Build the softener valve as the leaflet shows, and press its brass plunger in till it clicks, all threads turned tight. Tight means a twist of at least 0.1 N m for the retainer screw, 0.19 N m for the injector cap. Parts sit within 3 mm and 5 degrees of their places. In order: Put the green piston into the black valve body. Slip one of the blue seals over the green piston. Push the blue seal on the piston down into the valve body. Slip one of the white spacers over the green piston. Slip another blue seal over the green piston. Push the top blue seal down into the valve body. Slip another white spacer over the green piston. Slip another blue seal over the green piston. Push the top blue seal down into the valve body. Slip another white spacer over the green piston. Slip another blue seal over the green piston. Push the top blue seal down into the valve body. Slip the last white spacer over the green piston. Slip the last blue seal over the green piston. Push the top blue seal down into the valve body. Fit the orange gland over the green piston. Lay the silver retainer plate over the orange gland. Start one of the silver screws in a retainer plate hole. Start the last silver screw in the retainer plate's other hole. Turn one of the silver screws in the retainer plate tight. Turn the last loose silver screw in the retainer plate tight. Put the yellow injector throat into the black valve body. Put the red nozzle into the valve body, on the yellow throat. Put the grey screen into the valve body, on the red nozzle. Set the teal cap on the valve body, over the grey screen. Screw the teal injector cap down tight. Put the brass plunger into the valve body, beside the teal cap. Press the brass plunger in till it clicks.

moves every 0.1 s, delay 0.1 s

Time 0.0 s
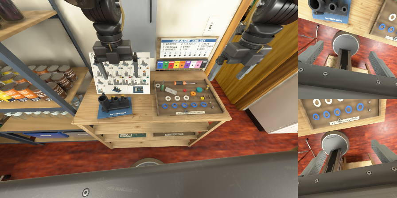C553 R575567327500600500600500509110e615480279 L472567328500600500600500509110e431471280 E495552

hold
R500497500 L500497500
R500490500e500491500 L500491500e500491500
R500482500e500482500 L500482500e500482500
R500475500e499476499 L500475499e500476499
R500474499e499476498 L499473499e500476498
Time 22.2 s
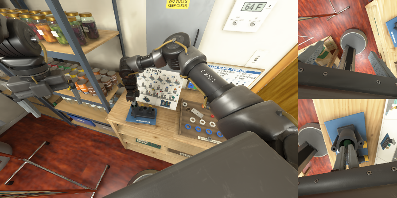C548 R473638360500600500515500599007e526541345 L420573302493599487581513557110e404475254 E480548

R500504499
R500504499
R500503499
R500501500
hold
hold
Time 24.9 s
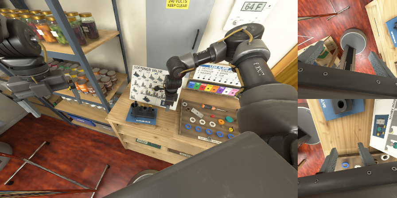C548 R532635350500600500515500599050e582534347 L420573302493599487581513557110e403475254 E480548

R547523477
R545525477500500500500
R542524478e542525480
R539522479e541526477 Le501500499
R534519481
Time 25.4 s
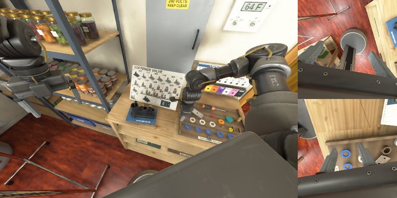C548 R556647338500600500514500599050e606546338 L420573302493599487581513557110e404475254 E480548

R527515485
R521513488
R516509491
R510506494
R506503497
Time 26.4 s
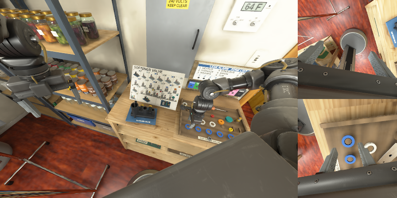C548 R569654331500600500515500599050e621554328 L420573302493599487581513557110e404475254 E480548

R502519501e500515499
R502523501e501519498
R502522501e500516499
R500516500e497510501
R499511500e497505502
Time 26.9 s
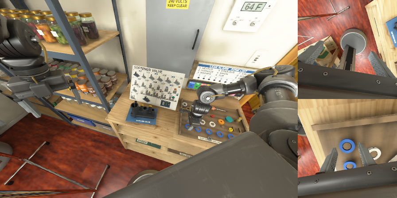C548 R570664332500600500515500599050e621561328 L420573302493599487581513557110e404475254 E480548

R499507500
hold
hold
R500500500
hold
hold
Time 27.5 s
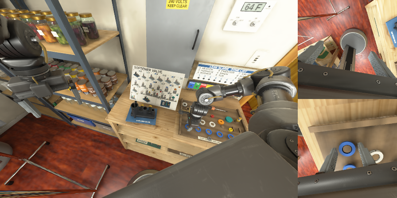C548 R570667332500600500515500599050e620563329 L420573302493599487581513557110e404475254 E480548

R500500500500500500494
hold
hold
R500500500500500500494
hold
R500500499500500500494
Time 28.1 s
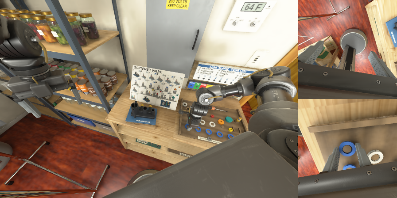C548 R570667332500600500515500599039e620563329 L420573302493599487581513557110e404475254 E480548

hold
R500500500500500500494
R500498500
R500494500
R500487500
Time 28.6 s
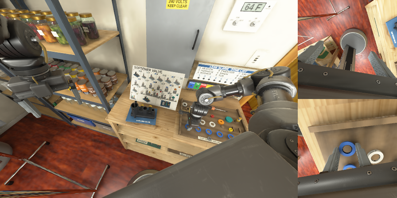C548 R570667332500600500515500599038e620563329 L420573302493599487581513557110e404475254 E480548

R499479500
R492471504
R482465509
R471464515
R463467519e467478525 Le500500499
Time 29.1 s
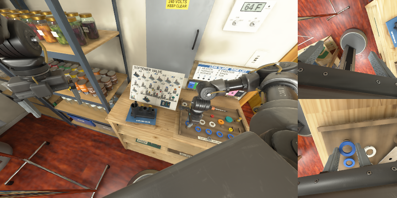C548 R566655334500600501515499599038e619557330 L420573302493599487581513557110e403475254 E480548

R457470522e460478527
R455472523e459480525
R454475523e457482522
R452477523e456483520
R450480520e451479518
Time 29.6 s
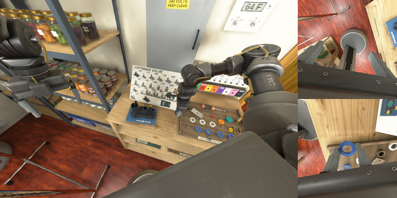C548 R545640344501600500515500599038e600546342 L420573302493599487581513557110e404475254 E480548

R448482518e448477515
R447486517e447482512
R446491514e447491509
R445494512
R445498509
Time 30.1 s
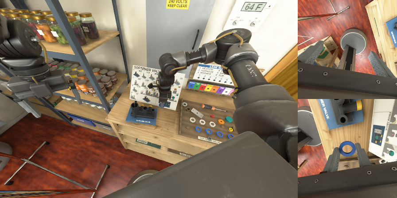C548 R518631354501600500515500599038e573537349 L420573302493599487581513557110e404475254 E480548

R447499507
R451500507
R456500506
R461500505
R467500504
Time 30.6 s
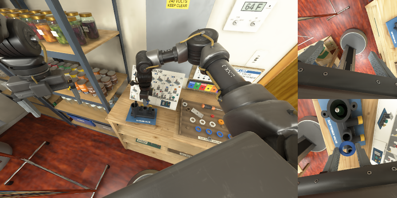C548 R492631358501600500515500599038e547538350 L420573302493599487581513557110e404474254 E480548

R473500504e471499494
R478500503
R482500503
R485503502
R487505502
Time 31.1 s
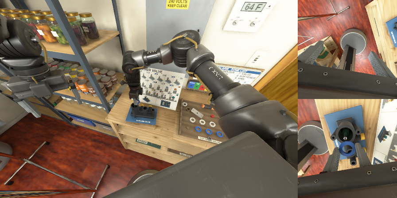C548 R478631359501600500515500599038e533539347 L420573302493599487581513557110e404475254 E480548

R490509502
R493512501
R497514500
R499514500
R501513500
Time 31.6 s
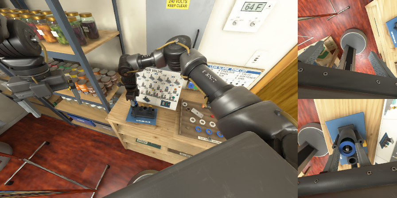C548 R473636360500600500515500599038e528543345 L420573302493599487581513557110e404475254 E480548

R501509500
R500505500
hold
hold
hold
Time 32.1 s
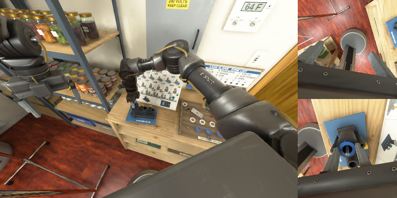C548 R473640360500600500515500599038e527546346 L420573302493599487581513557110e404475254 E480548

hold
R501501500
hold
R500502500
R500502500
R500502500
R500501500
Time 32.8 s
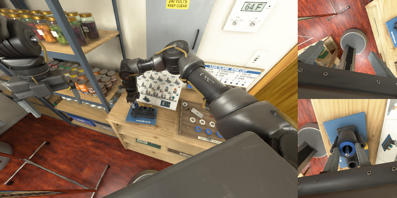C548 R473641360500600500515500599038e527547346 L420573302493599487581513557110e404475254 E480548

hold
hold
R500501500500500500510
R500501500500500500507
hold
hold
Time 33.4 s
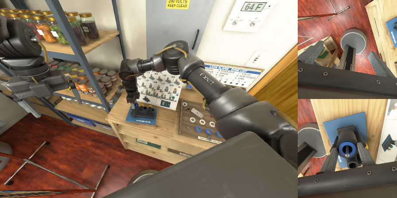C548 R473641360500600500515500599048e527547346 L420573302493599487581513557110e404475254 E480548

R500499500
R500497500
R500495500
R500494500
R500496499
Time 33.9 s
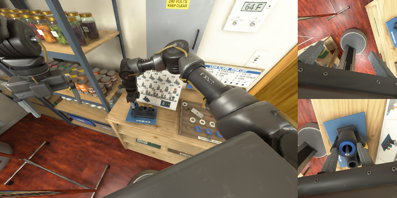C548 R473640360500600500515500599045e527546346 L420573302493599487581513557110e404475254 E480548

R500498499
hold
R500500500500500500494
R500500500
hold
R500500500500500500494
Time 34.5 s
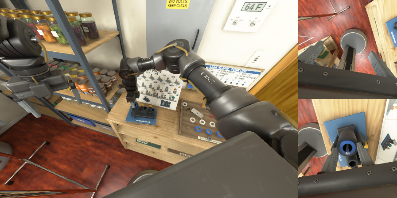C548 R473639360500600500515500599040e527546346 L420573302493599487581513557110e404475254 E480548

hold
R500500500500500500494
hold
R500499500500500500494
hold
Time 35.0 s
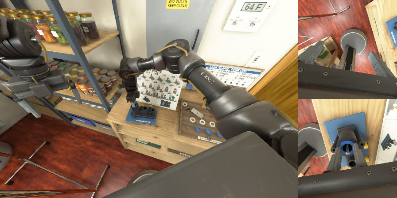C548 R473639360500600500515500599028e527546346 L420573302493599487581513557110e404475254 E480548

R500500500500500500494
hold
R500500500500500500497
R500500500
R500503500
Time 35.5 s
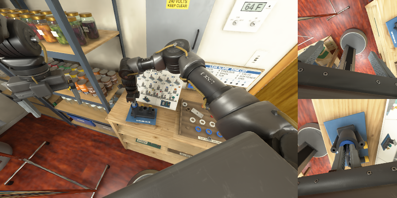C548 R473639360500600500515500599013e527546346 L420573302493599487581513557110e404475254 E480548

R501507500
R501509500
R500511500
R500515500
R500518500
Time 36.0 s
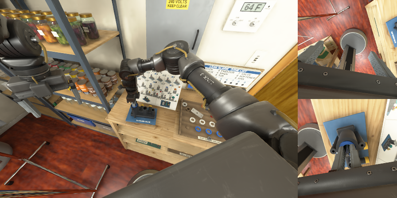C548 R473641361500600501515499599013e527547346 L420573302493599488581513557110e404475255 E480548

R500517500
R501514500
hold
R501508500
hold
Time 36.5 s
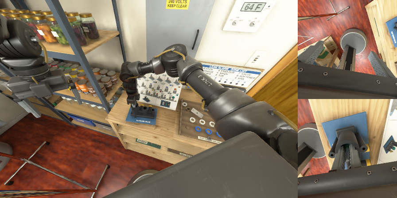C548 R473645361500600500515500599013e526550346 L420573302493599488581513557110e404475255 E480548

hold
R500504500
R500498500
R500489500
R502477500e506480501
R506466498
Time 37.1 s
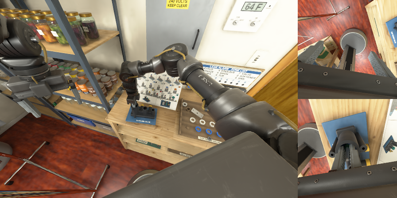C548 R473643360501600500515500599013e527549345 L420573302493599487581513557110e404475254 E480548

R514462497
R530474495500501500500
R547491494499502500500
R555500493499502500500
R557502493499502500537e555495506
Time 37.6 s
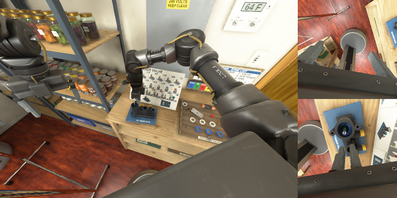C548 R485630359500600500516500599013e541538349 L420573302494599488581512557110e404475254 E480548

R556502492500502500500e555498503
R556502492500503500500e556500500
R555503493e554502497
R555505495499502499500e551502494
R555508499500503499500e551504491
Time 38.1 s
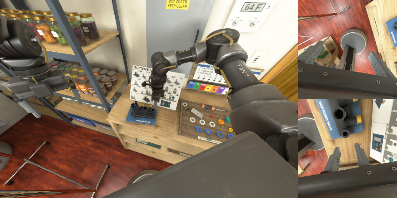C548 R514631355500600500520500598043e570538350 L420573302494599487581512557110e404475254 E480548

R555510502500503500500e549507488
R554512505500502500500e549508486
R553514507499502500500e544509485
R552517511500502500500
R550518516500503500500
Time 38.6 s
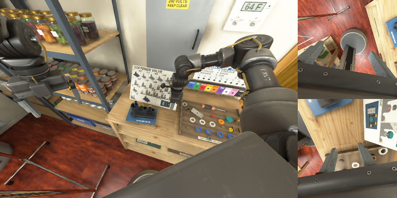C548 R542637356500600500524500597050e595542344 L420573302493599487581513557110e404475254 E480548

R547520521
R544520526500502499500
R539520529501502499500
R533519532501503500500
R526516532e497506502
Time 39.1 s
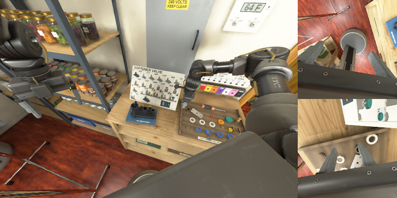C548 R566647368500600500528500596050e609549337 L420574302493599487581513557110e404475254 E480548

R520513530500502500500
R513510525
R509508519
R506506513
R503503508501501499500
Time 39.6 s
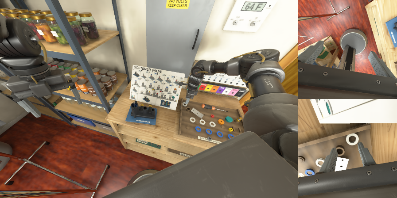C548 R576653382500600499531501595050e606551339 L420573302493599488581513557110e404474254 E480548

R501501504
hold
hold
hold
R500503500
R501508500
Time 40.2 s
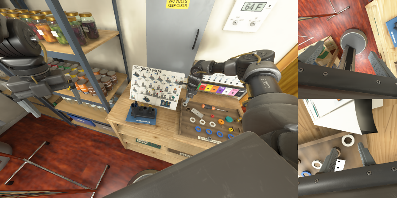C548 R577654384500600500531500595050e604552340 L420573302493599487581513557110e404475254 E480548

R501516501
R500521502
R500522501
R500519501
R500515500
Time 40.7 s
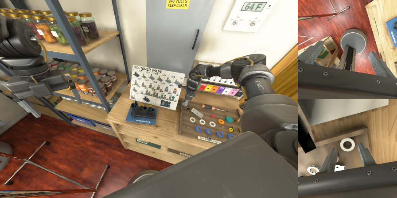C548 R577662385500600500531500595050e602557341 L420573302493599487581513557110e404475254 E480548

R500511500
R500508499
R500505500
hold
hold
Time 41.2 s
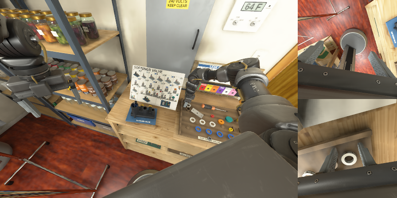C548 R577668385500600500531500595050e600561342 L420573302493599487581513557110e404475254 E480548

hold
R500496500
R500491500
R500483500
R500477499
R499477499e505484499
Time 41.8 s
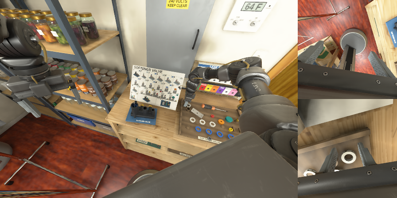C548 R577665385500600500531500595050e602559341 L420573302493599487581513557110e404475254 E480548

R500481499e503485499
R500487500
R500492500
hold
R500499500
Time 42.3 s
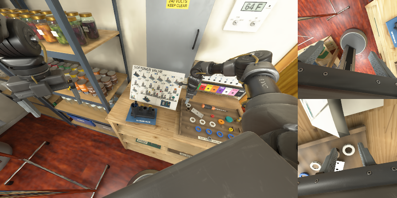C548 R577656385500600500531500595050e604553340 L420573302493599487581513557110e404475254 E480548

hold
hold
R500500499500501500500
R501501499500504500500
R503502499500507500500
R505504498500511500500
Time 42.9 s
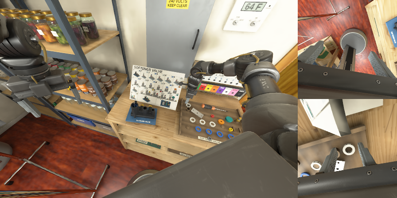C548 R577656385500600500533500594050e604553340 L420573302493599487581513557110e404475254 E480548

R506505498500514500500
R506505497500517500500
R506506497500519500500
R507506496500519500500
R507506497500518501500
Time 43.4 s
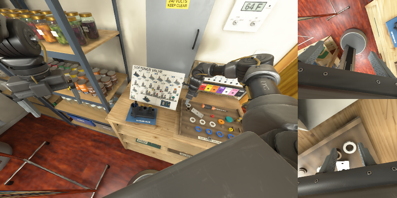C548 R580659383501600500557500582050e606556339 L420573302493599487581513557110e404474254 E480548

R507507497500518500500
R505507498500518500500
R504506498500516500500
R503506498500514500500
R502506499500512500500
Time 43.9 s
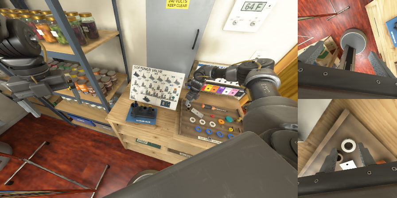C548 R583662382500600500580500560050e608559337 L420573302493599487581513557110e404474254 E480548

R501505499500510500500
R501505500500509500500
R501507499e498502501
R500510499500502500500e497503501
R499509500e497504501
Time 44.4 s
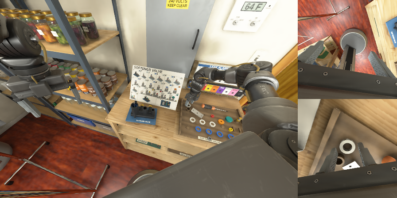C548 R584665382500600499589500545050e608562337 L420573302493599487581513557110e404475254 E480548

R500507500e498504500
R500503500e499500500
hold
hold
hold
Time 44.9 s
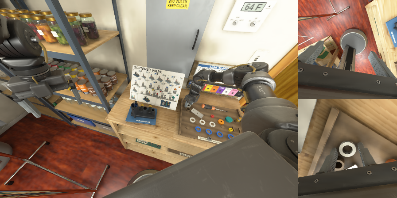C548 R584669382500600500589500545050e607563338 L420573302493599487581513557110e404475254 E480548

hold
R500500500500500500494
hold
R500500500500500500494
R500499500500500500494
hold
R500500500500500500494
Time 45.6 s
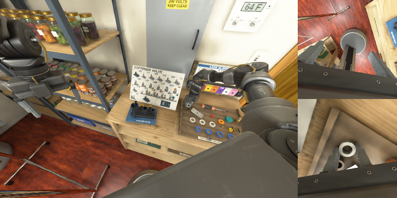C548 R584669382500600500589500545039e607563338 L420573302493599487581513557110e404475254 E480548

hold
R500500500500500500494
R500499500
R500496500
R500491499
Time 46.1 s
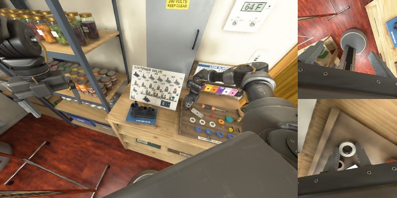C548 R584668382500600500589500545038e607563338 L420573302493599487581513557110e404475254 E480548

R499482499500499500500
R496473498500498500500
R487465493500494500500
R476462487500490500500
R465465482500488500500
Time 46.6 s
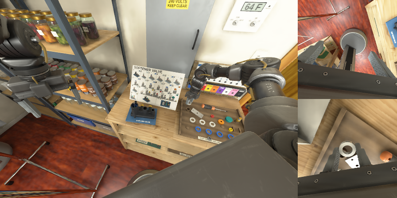C548 R580656380500600500586500550038e610557336 L420573302493599487581513557110e404475254 E480548

R458471478500487500500
R453476476499487500500e485486508
R451479475499487500500e481487511
R451481474499487500500e478488512
R451481474500487500500e474487513
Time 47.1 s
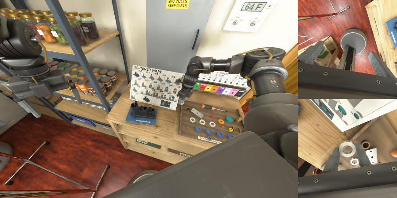C548 R558642368500600500573500569038e606549339 L420573302493599487581513557110e404474254 E480548

R452481476500487500500e468480514
R450481478499487500500e462479515
R448485481499487500500e457484515
R445487485499487500500e453489514
R443490491500487500500e449491512
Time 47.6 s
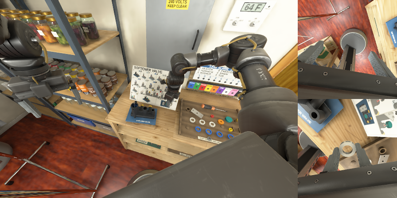C548 R532634357500600500555500584038e589541346 L420573302493599487581513557110e404475254 E480548

R443493496500487500500
R443495501500487500500
R444498505500487501500
R447499507500488501500
R451500507500489500500
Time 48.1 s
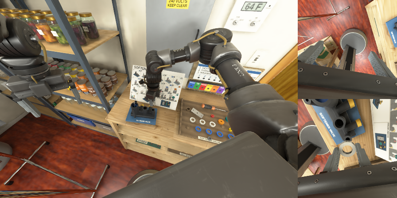C548 R503630356500600500534500594038e561538350 L420573302493599488581513557110e404474254 E480548

R456500506500490500500e455498496
R462500505501491501500
R469500505501492501500
R474501503500494500500
R479500503500496500500
